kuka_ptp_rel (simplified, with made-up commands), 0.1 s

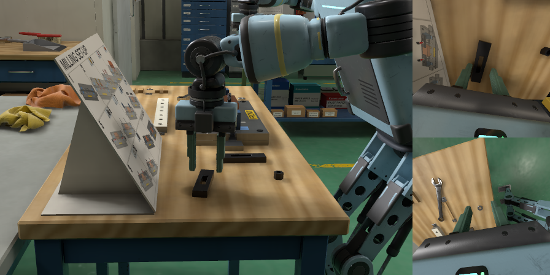R joints 107 97 -73 136 -82 96 -47, 300 -414 165, 0 1 -100, -100 7 0, 44. L joints 112 56 -100 79 91 -79 -82, 556 421 46, -1 0 -100, -96 26 1, 41. Torso joints 431. Base. Camera 678 1296 375, -13 -95 -30, -99 13 2

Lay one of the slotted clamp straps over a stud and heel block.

L: PTP_REL {A1 -0.38, A2 -0.47, A3 0.02, A4 -0.72, A5 -0.03, A6 0.30, A7 -0.23}
